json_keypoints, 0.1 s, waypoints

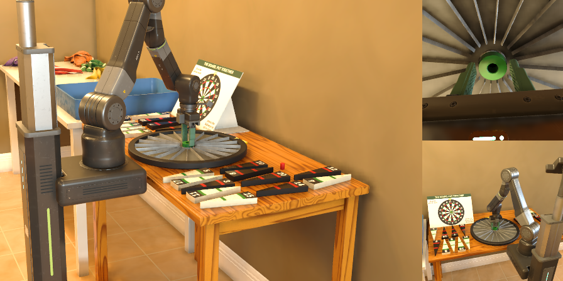R 445 135 42, 0 0 -100, 0 -100 0, 52. Base. Camera -553 -1919 700, 45 85 -28, 88 -47 2
{"arm": {"points": [444.9, 134.6, 162.4, 444.5, 170.7, 42.4, 444.9, 98.8, 42.4]}, "base": [0.0, 0.0, 0.000]}

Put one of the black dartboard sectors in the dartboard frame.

{"arm": {"points": [444.2, 133.8, 166.6, 444.1, 170.4, 46.8, 444.4, 98.5, 46.4]}, "base": [0.1, -0.5, -0.001]}
